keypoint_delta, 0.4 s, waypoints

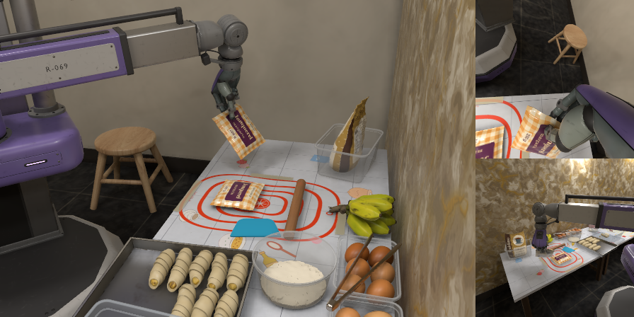R -36 427 1150, 25 91 -34, -47 42 77, 1, tips 15 35 122, 23 50 119, 6 50 124, -8 29 65, -17 31 56. Camera 589, -1 44 90, 100 3 0

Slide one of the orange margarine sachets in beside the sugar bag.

R624430487460516519480507518t501515495i499497499m499492496r500500498l501500501
